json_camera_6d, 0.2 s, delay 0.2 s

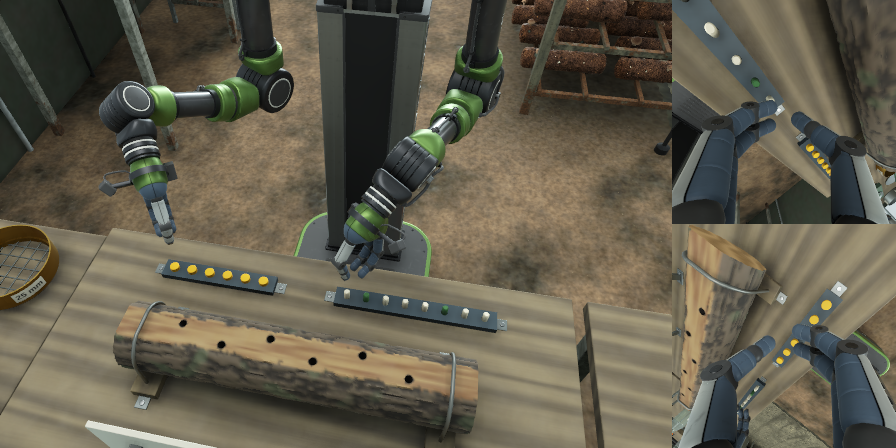R -321 15 981, 9 85 52, -42 -44 79, 19, tips 0 -18 145, 12 17 146, -12 17 146. L 32 89 995, -20 78 59, -74 27 -61, 16, tips 0 17 145, 12 -16 146, -12 -16 146. Base. Camera 945, -2 -63 -78
{"right": {"position": [-0.321, 0.015, 0.981], "rotation": [-0.904, 0.293, -0.312, -0.418, -0.444, 0.793], "gripper": 0.019, "thumb": [0.000, -0.018, 0.145], "index": [0.012, 0.017, 0.146], "middle": [-0.012, 0.017, 0.146]}, "left": {"position": [0.032, 0.089, 0.995], "rotation": [0.637, 0.561, -0.528, -0.743, 0.265, -0.614], "gripper": 0.016, "thumb": [0.000, 0.017, 0.145], "index": [0.012, -0.016, 0.146], "middle": [-0.012, -0.016, 0.146]}, "base": [0.000, 0.000, 0.000]}

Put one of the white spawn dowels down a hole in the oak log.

{"right": {"position": [-0.321, 0.015, 0.981], "rotation": [-0.904, 0.294, -0.311, -0.418, -0.445, 0.792], "gripper": 0.018, "thumb": [0.000, -0.018, 0.145], "index": [0.012, 0.018, 0.146], "middle": [-0.012, 0.018, 0.146]}, "left": {"position": [0.027, 0.120, 1.042], "rotation": [0.627, 0.588, -0.511, -0.746, 0.263, -0.612], "gripper": 0.015, "thumb": [0.000, 0.017, 0.145], "index": [0.012, -0.016, 0.146], "middle": [-0.012, -0.016, 0.146]}, "base": [0.000, 0.000, 0.000]}
